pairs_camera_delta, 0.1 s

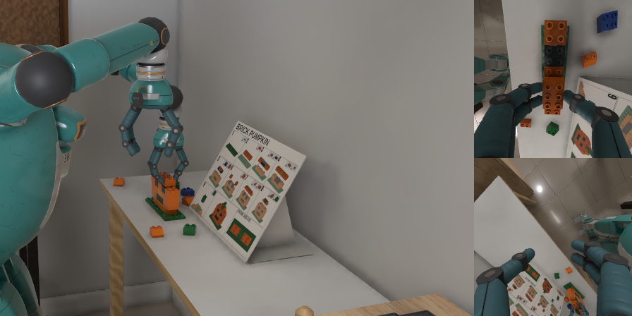R -180 -20 1409, -3 96 27, -98 -8 18, 56, tips 0 -37 146, 12 36 147, -12 36 147. L -201 56 1961, -5 97 25, 92 -5 39, 28, tips 0 23 145, 12 -22 147, -12 -22 146. Base. Camera 681, 4 -96 -26

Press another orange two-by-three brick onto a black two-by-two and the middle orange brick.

R: position x=+0 y=+0 z=+0 thumb thumb_x=+0 thumb_y=+0 thumb_z=+0 index index_x=+0 index_y=+0 index_z=+0 middle middle_x=+0 middle_y=+0 middle_z=+1 | L: position x=+0 y=+2 z=+1 grip=-15 thumb thumb_x=+0 thumb_y=-3 thumb_z=-1 index index_x=+0 index_y=+2 index_z=-1 middle middle_x=+0 middle_y=+2 middle_z=+0 | base forward=+0 left=+0 turn_left=+0.0
